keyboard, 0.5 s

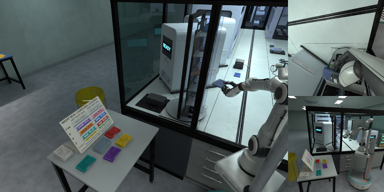R 690 705 1299, -31 1 95, 0 100 -1, 10, tips 22 50 176, 34 82 178, 8 82 178, -14 61 80, -31 59 72. Base. Camera 1094, 0 53 85, 100 1 0

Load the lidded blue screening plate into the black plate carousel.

> d17 r117 w67 q17 x10
